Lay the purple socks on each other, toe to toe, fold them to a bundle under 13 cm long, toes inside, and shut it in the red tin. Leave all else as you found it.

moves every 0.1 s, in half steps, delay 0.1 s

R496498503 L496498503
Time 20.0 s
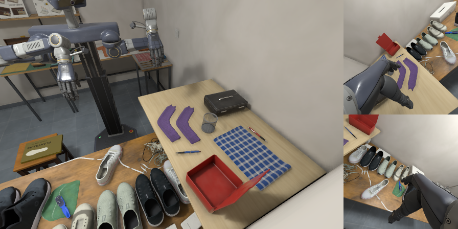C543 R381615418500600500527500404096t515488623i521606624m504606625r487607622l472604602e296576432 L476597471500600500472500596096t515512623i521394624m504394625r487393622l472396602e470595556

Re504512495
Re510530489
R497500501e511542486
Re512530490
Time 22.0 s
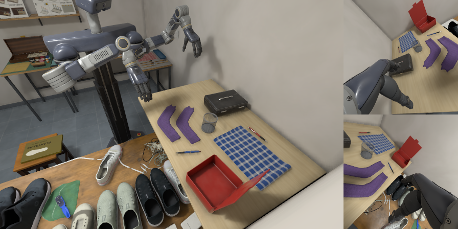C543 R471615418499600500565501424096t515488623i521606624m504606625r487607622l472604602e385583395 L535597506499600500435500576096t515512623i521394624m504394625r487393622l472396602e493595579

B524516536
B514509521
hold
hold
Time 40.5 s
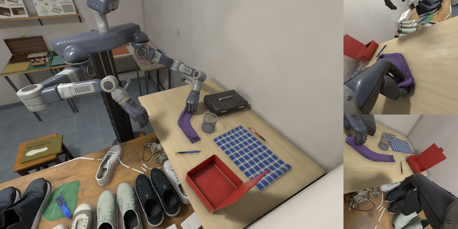C543 R461644393500600500593500464040t515520624i521575626m504574625r487575621l472577609e360598382 L533674449497600494539507592022t515479625i521442625m504441625r487445622l472444609e514639542

L495506496t500493500i500505500m500505500r500506499l500505500
Lt500494500i500504500m500504500l500504500
L497506501t500495500i500504499m500504500
Lt500493500i500504499m500504500r500501500
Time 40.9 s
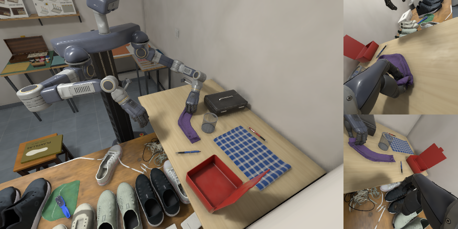C543 R461644393500600500593500463040t515520624i521575626m504574625r487575621l472577609e360598382 L532674448497600493539507592007t515470624i521449625m504447625r487452621l472450609e514639542

L497504501t500493500m500504501
L496494498t500492499m500504500
L495480496t501494499i499500500m500501500
L493462488500498500500t502483495i499507498m500503498e513476491
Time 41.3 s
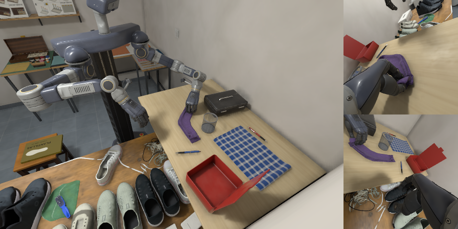C543 R461644393500600500593500464040t515520624i521575626m504574625r487575621l472577609e360598382 L532673447497600494539507592002t515468626i521450625m504451626r487453621l472451609e514639541

L488448479500494500500t503473490i499513495m501506496
L480452464503488499500t504467486i499517493m501508496
L475462450503480499500m501509495
L475474441503472499500t503467486i497516493
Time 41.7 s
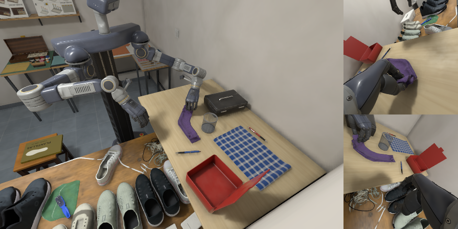C543 R461643393500600500593500464040t515520624i521575626m504574625r487575621l472577609e360598382 L530664442497600494534506594000t515465625i522451625m504450625r487453621l472451609e517634538

L479484439504468500500
L484500437504468500500e510476456
L489512439503466499500i499517492e507482454
L494522453503472499500
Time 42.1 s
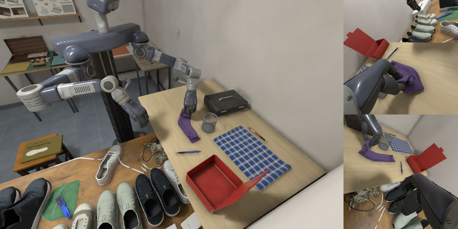C543 R461644393500600500593500464040t515520624i521575626m504574625r487575621l472577609e360598382 L526661429498600497513503599000t514465625i520450625m504450626r487453621l472451609e519629530

L496526467503480499500
L499524479501486498500
L499518488501490498500i496517492
L499510497
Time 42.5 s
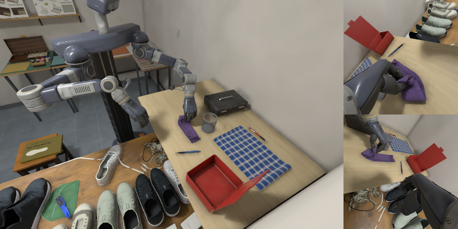C543 R461644393500600500593500464040t515520624i521575626m504574625r487575621l472577609e360598382 L525666420499600499496500600000t515464625i523450626m504450626r487453621l472451609e519629523

L499502502
hold
Li498518492
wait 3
L501498503
hold
